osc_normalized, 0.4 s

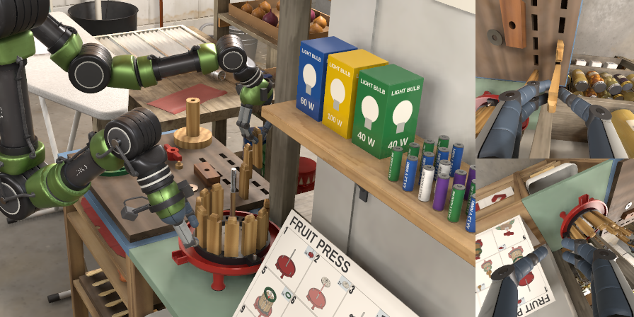R 330 -478 1032, 48 22 -85, 13 94 31, 22, tips 0 -20 145, 12 19 147, -12 19 146. L 707 -34 963, -2 -18 -98, 100 5 -3, 7, tips 0 11 144, 12 -12 146, -12 -13 146. Base. Camera -115 -1528 1773, 41 79 -46, 90 -44 3

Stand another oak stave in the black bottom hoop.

[0.000, 0.000, 0.000, 0.000, 0.000, 0.000, 0.66, 0.000, 0.000, 0.000, 0.000, 0.000, 0.000, 0.000, 0.000, 0.000, -0.396, -0.140, 0.346, 0.009, 0.011, 0.002, 1.00, 0.000, -0.012, -0.006, 0.000, 0.013, -0.007, 0.000, 0.013, 0.000, 0.000, 0.000, 0.000]
